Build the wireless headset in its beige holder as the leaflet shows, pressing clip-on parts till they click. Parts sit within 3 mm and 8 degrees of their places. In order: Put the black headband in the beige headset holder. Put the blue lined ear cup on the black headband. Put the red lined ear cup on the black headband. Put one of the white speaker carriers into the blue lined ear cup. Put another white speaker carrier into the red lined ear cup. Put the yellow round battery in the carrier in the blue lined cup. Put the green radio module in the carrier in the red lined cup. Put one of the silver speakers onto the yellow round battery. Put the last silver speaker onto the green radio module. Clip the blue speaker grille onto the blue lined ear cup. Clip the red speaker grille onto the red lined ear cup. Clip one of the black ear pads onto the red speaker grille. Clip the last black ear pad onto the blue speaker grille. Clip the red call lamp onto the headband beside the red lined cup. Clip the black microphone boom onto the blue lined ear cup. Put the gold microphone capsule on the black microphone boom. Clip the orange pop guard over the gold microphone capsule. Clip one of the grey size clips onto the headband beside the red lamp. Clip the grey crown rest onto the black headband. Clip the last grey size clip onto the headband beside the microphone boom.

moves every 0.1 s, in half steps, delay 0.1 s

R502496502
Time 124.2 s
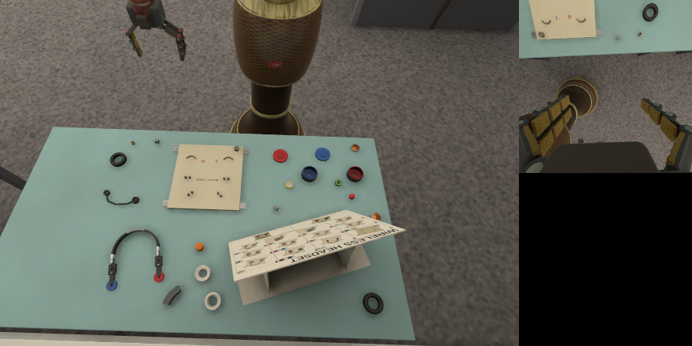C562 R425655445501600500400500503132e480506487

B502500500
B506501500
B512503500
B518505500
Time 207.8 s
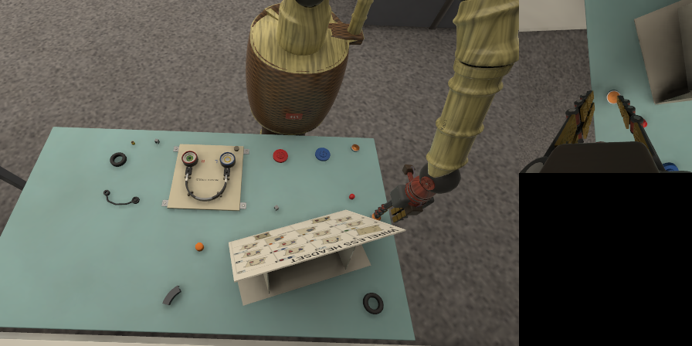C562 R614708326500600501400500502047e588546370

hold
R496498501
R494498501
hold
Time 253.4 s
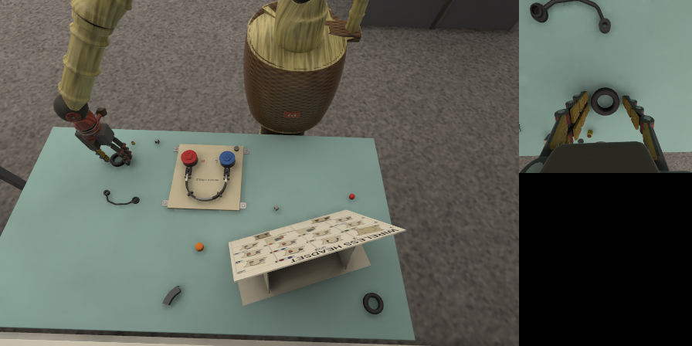C562 R376716380501600500400501502070e442570411

R502496502500502500460
R502496502500502500460
R502496502500500500460
hold
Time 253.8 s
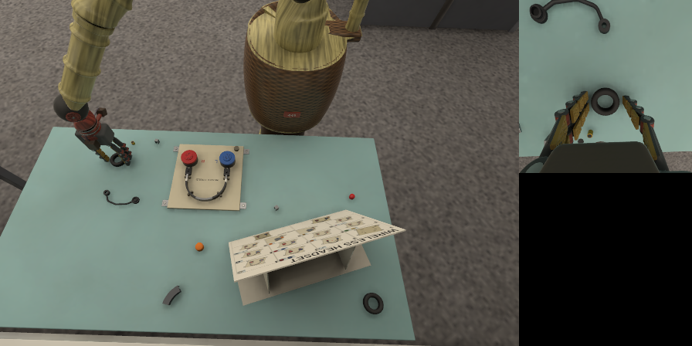C562 R376716380501600500400501503070e443570411

R502496502500500500460
R503496504500500500460
R503498504500500500460
R502498502500500500490
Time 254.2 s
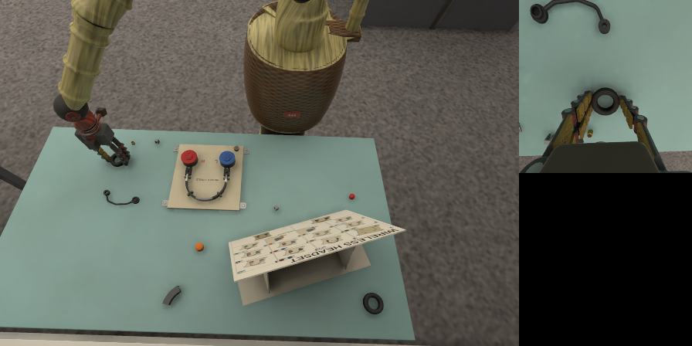C562 R376715380501600500400501502055e443570411

R502494502500500500490
R502474502500500500490
R502448502
R504428501
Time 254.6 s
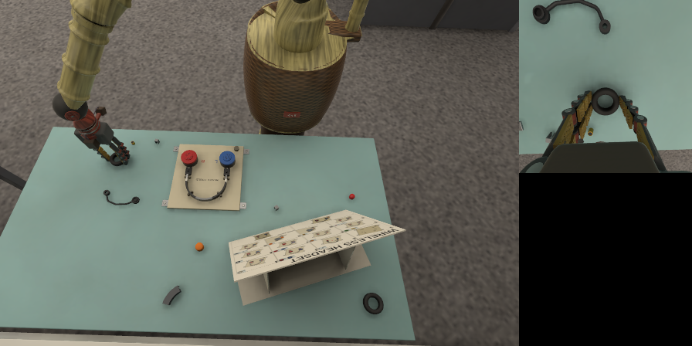C562 R376713380500600500400500502055e443569412

R513424504
R535436502
R561450499
R589470498
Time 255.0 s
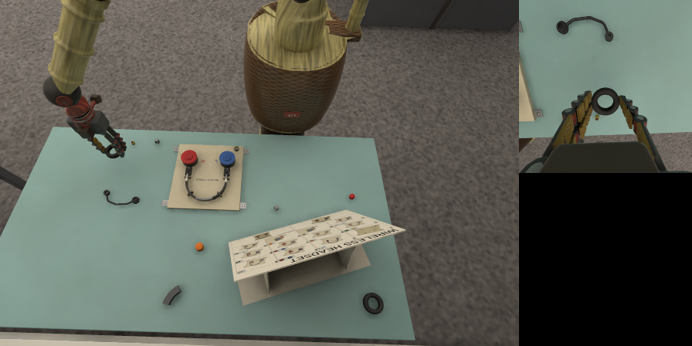C562 R381700380500600500400500503055e447556413

R601480498
R610492500
R610496500
R610498500
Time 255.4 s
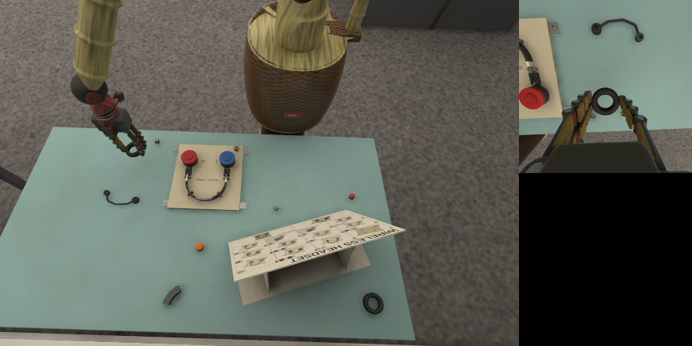C562 R401697380500600500400500503055e456544411

R610496500
R610496500
R610498500
R609502498
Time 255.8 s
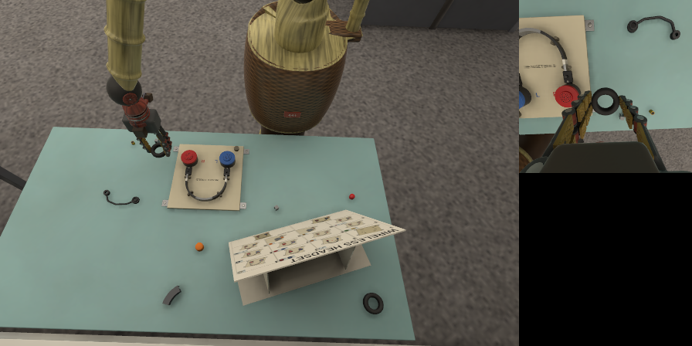C562 R423697380500600501400500503055e465536408

R606504499
R586512501
R559518501
R529516501
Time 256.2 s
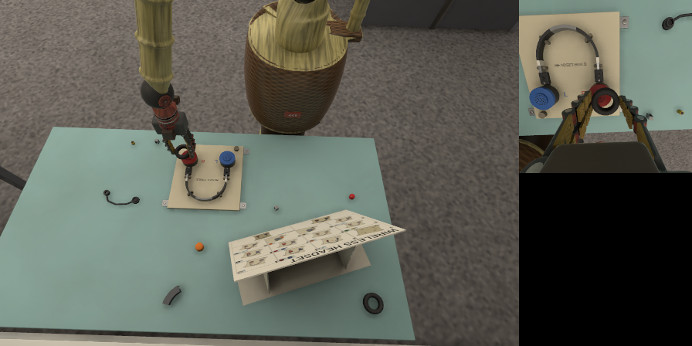C562 R443699379500600501400500502055e473532404

R511508502
hold
R502498502
hold
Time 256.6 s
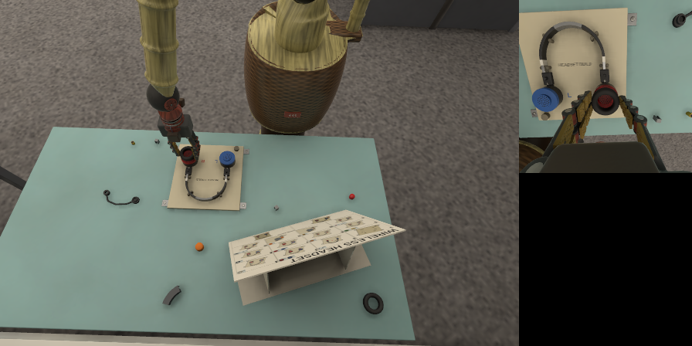C562 R445701379501600501400501502055e473533403

hold
R500500500500498500500
R500506500
R500506500
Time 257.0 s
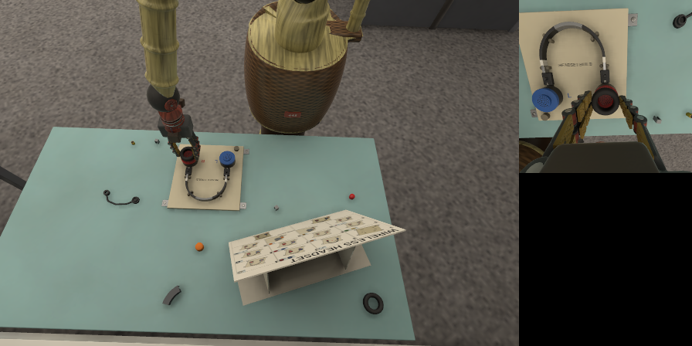C562 R445701379501600501400501502055e473534403

R502506502
R502506502
R502508502
R500508502
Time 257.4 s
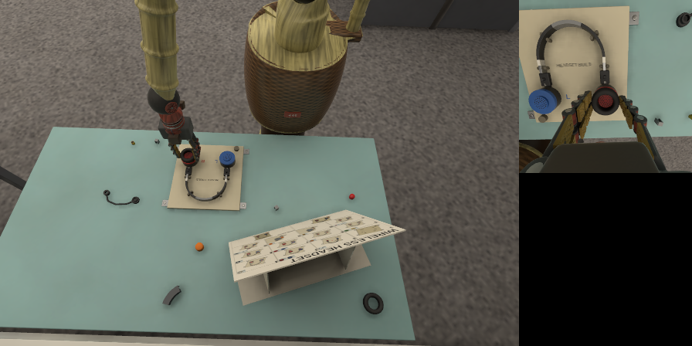C562 R445704379501600501400501502055e473535402

R502508502
R502514502
R502518502
R502518502
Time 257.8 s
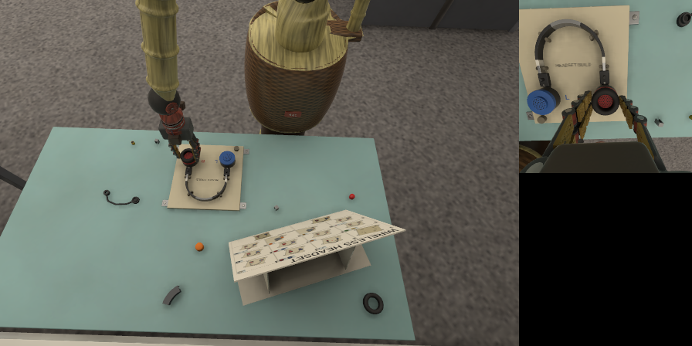C562 R445704379501600501400501502055e472536402

hold
R502504502
R502494502
R502492502
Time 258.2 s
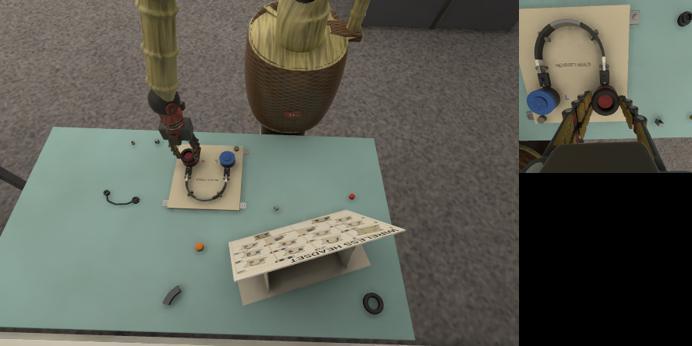C562 R445704379501600501400501502055e472537401

hold
R502492502498500502500
R502492502
hold
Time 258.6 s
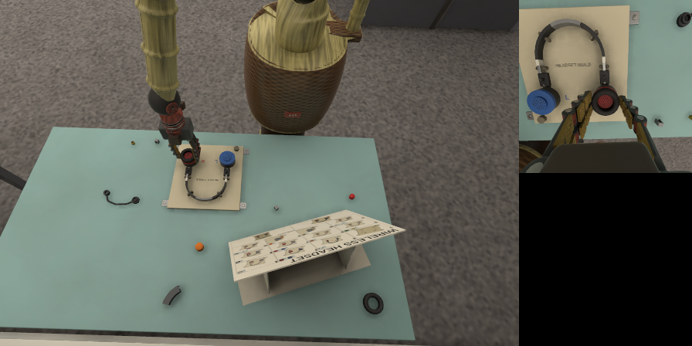C562 R445704379500600501400500501055e472536402

hold
R500498502
R500502502500500498510
hold
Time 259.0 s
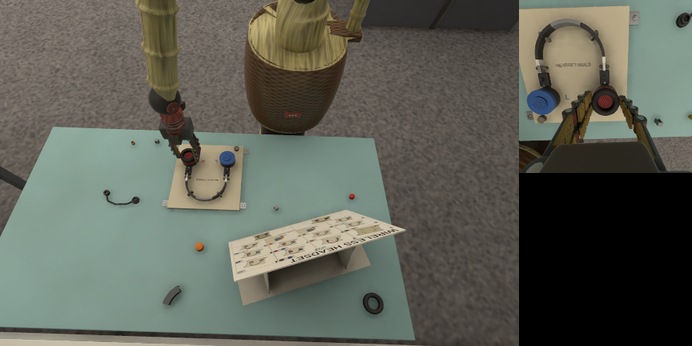C562 R445704379500600501400500501055e473536402

hold
hold
hold
hold
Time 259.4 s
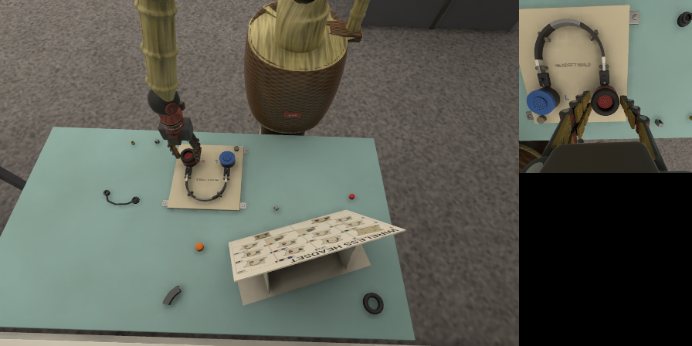C562 R444704379501600501400501501064e472536402

R502494502
R502476502
R508456501500500502505
R530452497
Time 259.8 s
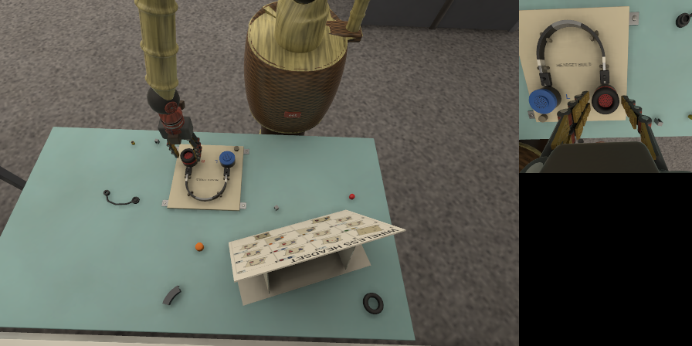C562 R444702379501600501400501501065e473535402

R562464493500500500500
R591478487
R607488483
R616496481
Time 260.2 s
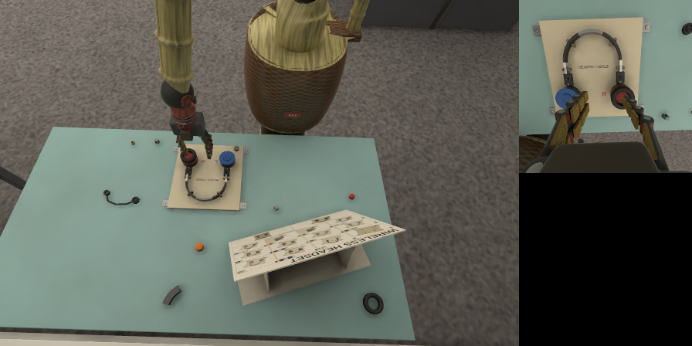C562 R458695377500600501400500501070e481528402

R619498482
R619498482500502498500
R617498483
R617498483498502498500
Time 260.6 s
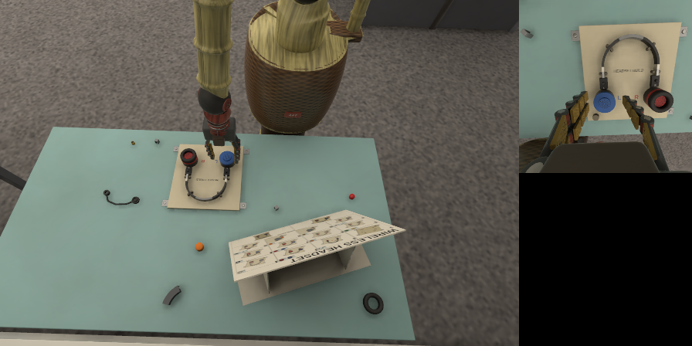C562 R481695373500600501400500502070e495525395

R619498482498502498500
R619498482500502498500
R618496480500502498500
R618498480500502498500
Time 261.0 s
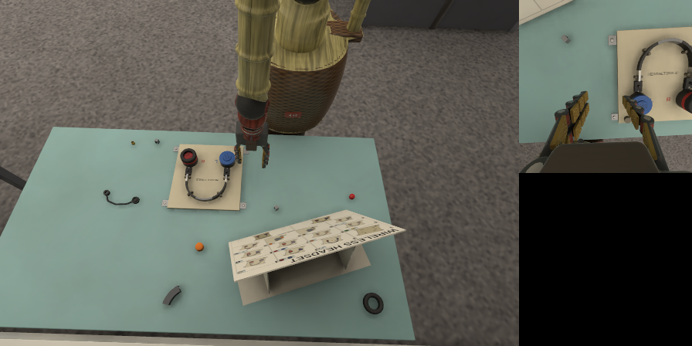C562 R505695369499600501400499504070e511523389

R621498482500502498500
R619498482500502498500
R619496482500504498500
R619498482e588504480
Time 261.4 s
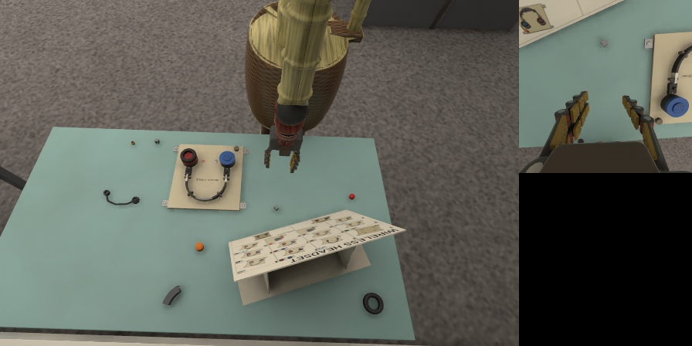C562 R529695365499600501400499506070e529523385

R619498482499502496500
R616498481499502496500
R616498481500504498500
R616496481
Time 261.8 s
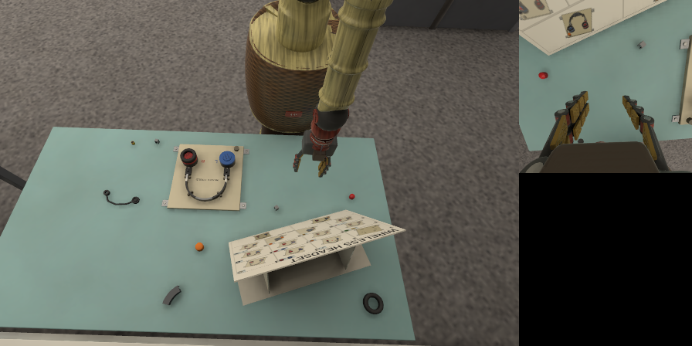C562 R553695361499600501400499508070e548523383

R609496484500502498500
R569498489499502496500
R526498497
hold
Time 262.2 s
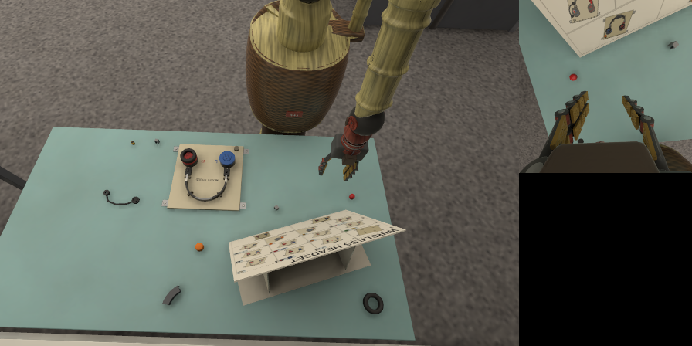C562 R571695358499600501400499509070e562524384

R496496501
hold
hold
R546498494
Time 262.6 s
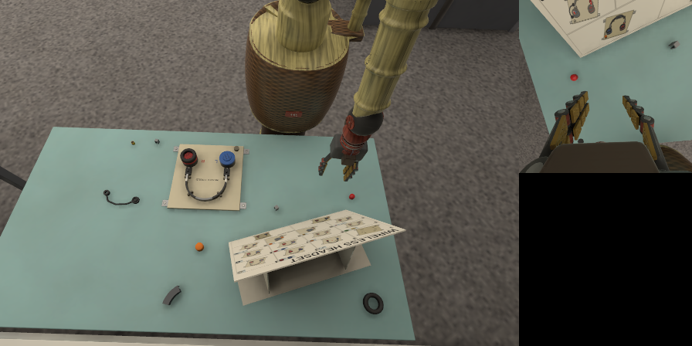C562 R571695358500600501400500509070e562524384

R591496485500502500500
R618496478
R616498479500504500500
R610496470
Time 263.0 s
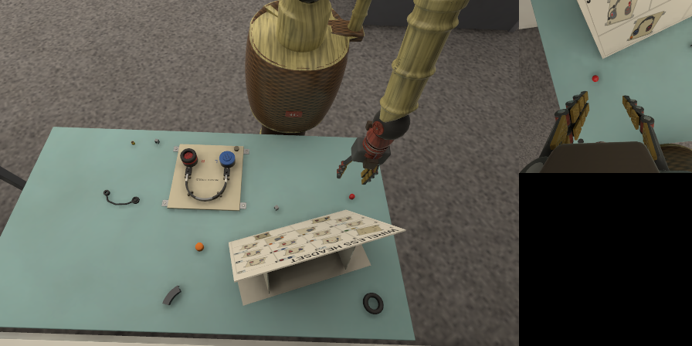C562 R588695355499600501401499511070e572526385

R604494459500504498500
R597494444
R589496429500502498500
R576496415500502498500
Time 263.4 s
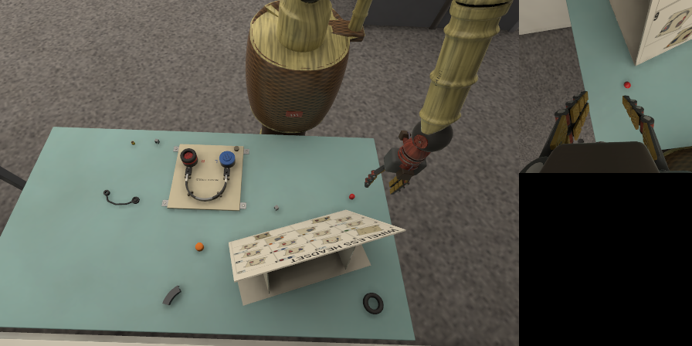C562 R610695345499600501401499513070e584531385

R564496405500504498500
R549494400
R537494394
R531494391498502498500
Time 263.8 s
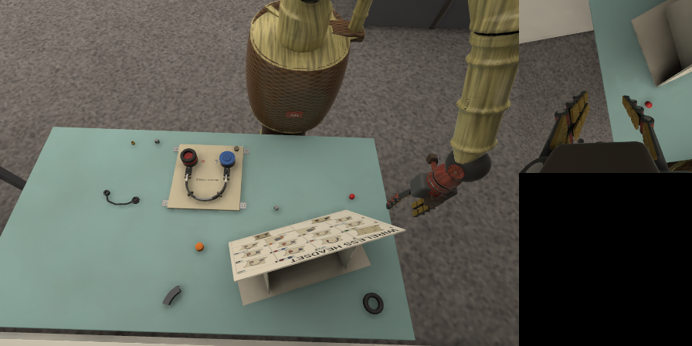C562 R622695325499600501401499515070e589540379

R529496391498504498500
R527496389
R520496389498502498500
R506494387498502498500
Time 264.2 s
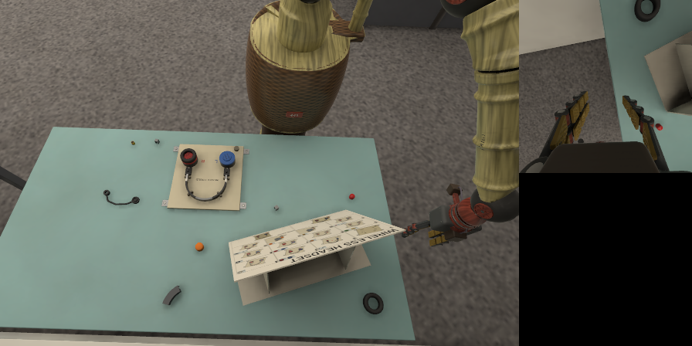C562 R629695302499600502401499516070e590552370

R490494390
R468494394498502498500
R446496402
R424496416498502500500
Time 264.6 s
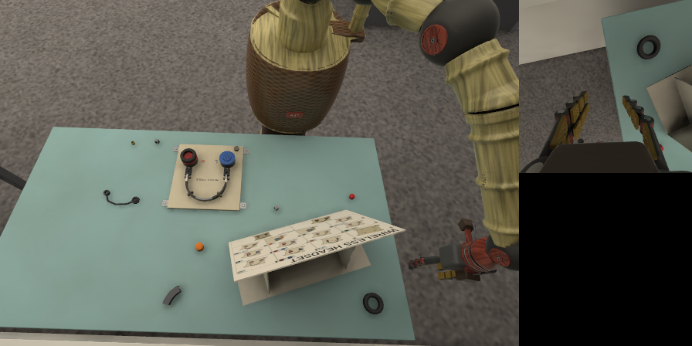C562 R626695279499600502402499518070e587567360

R410496429498502500500
R401500439
R401508447496502501500
R417526458
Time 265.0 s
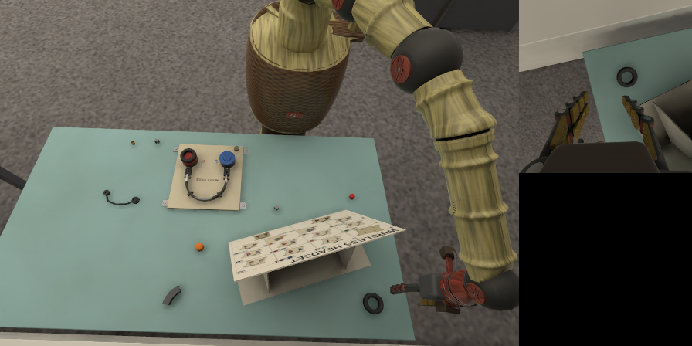C562 R608696264500600502402499519070e578577353

R440542470
R469556485
R487558498
R499536504
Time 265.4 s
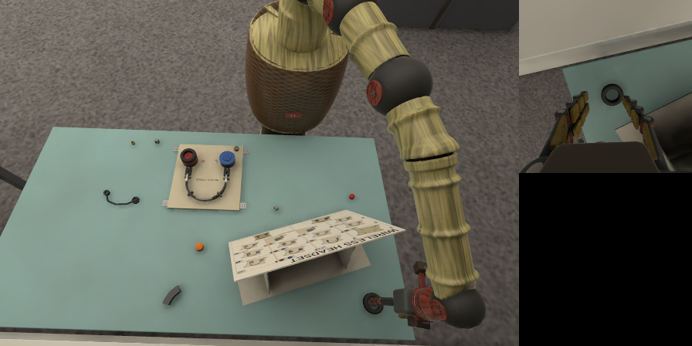C562 R598706258499600501402499520070e571589349

hold
R499494504
R497494507500500498500
hold
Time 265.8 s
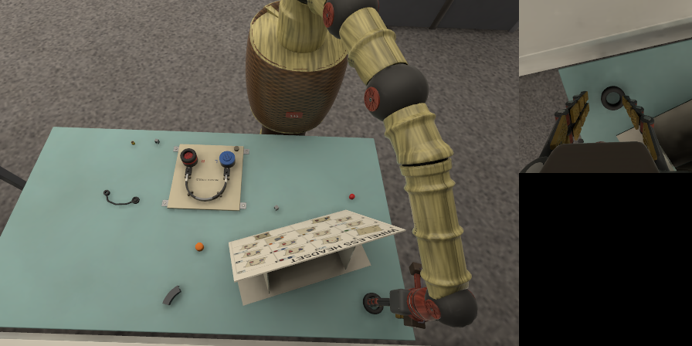C562 R598709258499600501402499520070e571593349

hold
hold
hold
R497494507
R496494509
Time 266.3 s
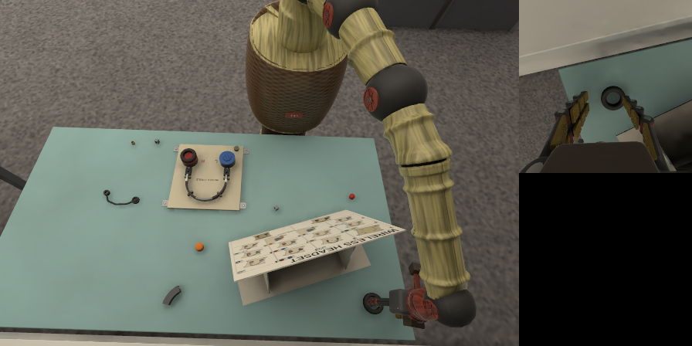C562 R598709258500600501402500520070e571593349

hold
hold
R497496505
hold
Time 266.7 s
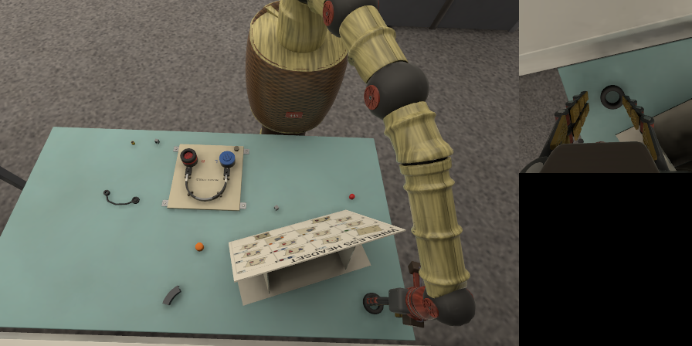C562 R598709258500600501402500520070e571592349

R495496505500504500500
R489498506500518500500
R485500509500528500500
R486502511500532500500
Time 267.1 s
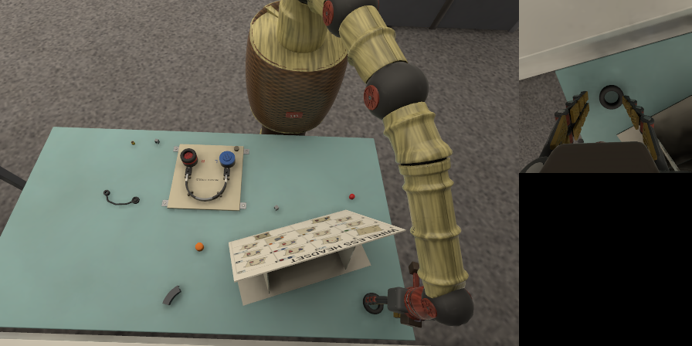C562 R596709258500600501404499527070e570592349

R488502510498532500500
R485504509498532500500
R487510506500528500500
R489524506500516500500
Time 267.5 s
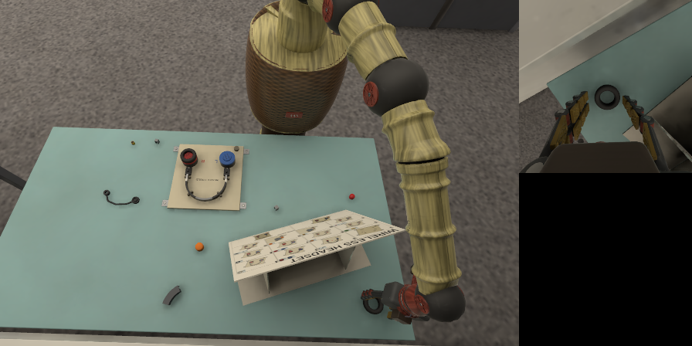C562 R594711259499600500412499548070e569590349

R493530507
R497514505
hold
hold
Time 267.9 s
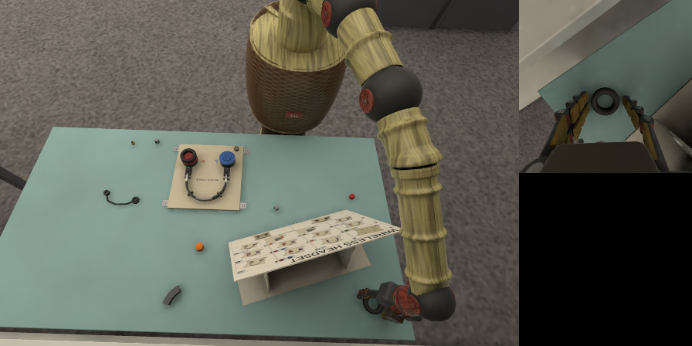C562 R593716260499600500415499552070e569594349

R499496504500500500460
R498496502500500500460
R499496504500500500460
hold
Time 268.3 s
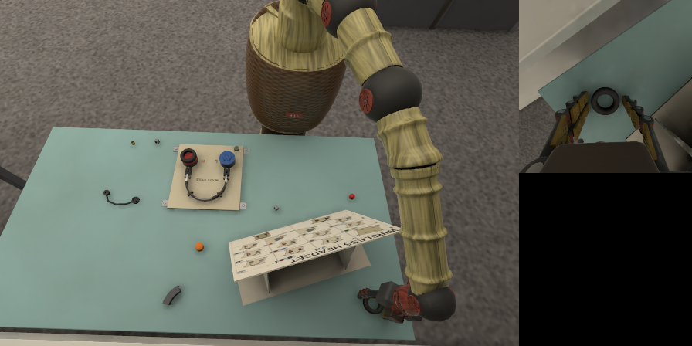C562 R594716260499600501415499552068e569594349

R497496505500500500460
R495498505500500500460
R495498505500500500490
R497498505500500500490
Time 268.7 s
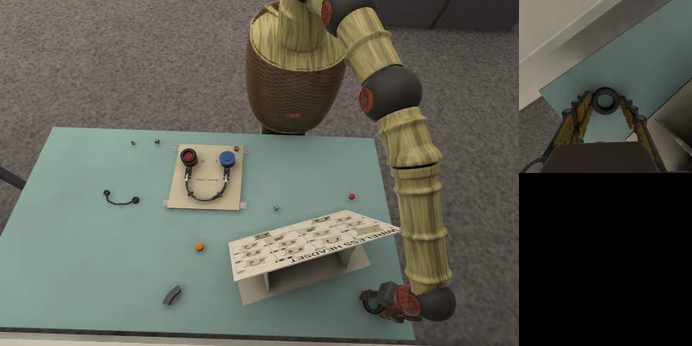C562 R593715260500600500415499552055e569594349

R497498505500500500490
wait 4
R499474504
R499448504
R501418504
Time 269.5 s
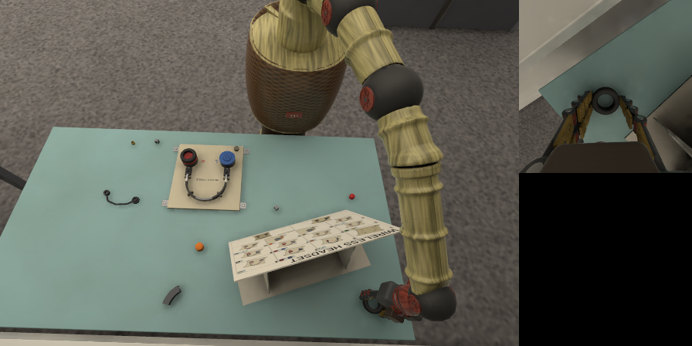C562 R593713260500600500415499552055e569593349

R504414509
R526422520
R554442531502498500500
R583466542502496502500
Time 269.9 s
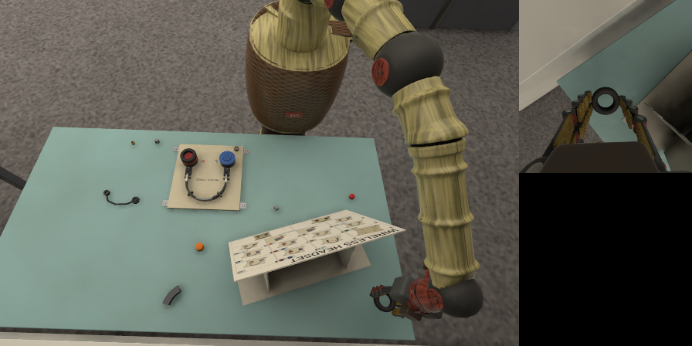C562 R597698262500600500415500552055e570578351

R599482551500494502500
R602492559500494500500
R598494568500494498500
R581492579502492498500
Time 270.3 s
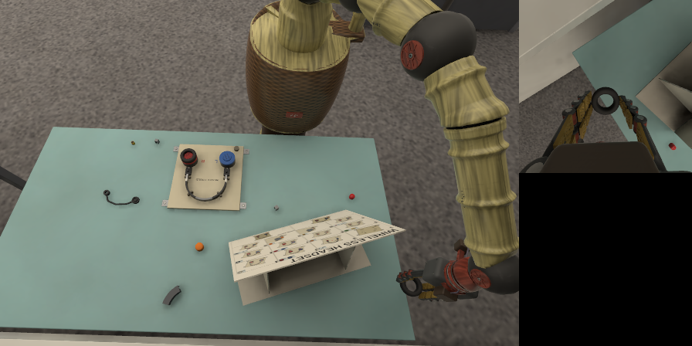C562 R617695272499600500413499549055e580572356

R564494594502492498500
R540494607500492498500
R517496617500492498500
R495496619502492500500
